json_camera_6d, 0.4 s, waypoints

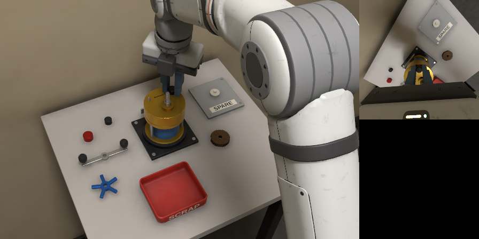R -16 -67 893, -3 64 77, 94 28 -20, 16. Camera 763, 3 -64 -77
{"arm": {"position": [-0.016, -0.067, 0.893], "rotation": [0.339, -0.717, 0.610, 0.940, 0.279, -0.195], "gripper": 0.016}}

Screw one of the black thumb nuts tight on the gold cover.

{"arm": {"position": [-0.016, -0.067, 0.893], "rotation": [0.958, -0.203, 0.201, 0.284, 0.743, -0.606], "gripper": 0.000}}
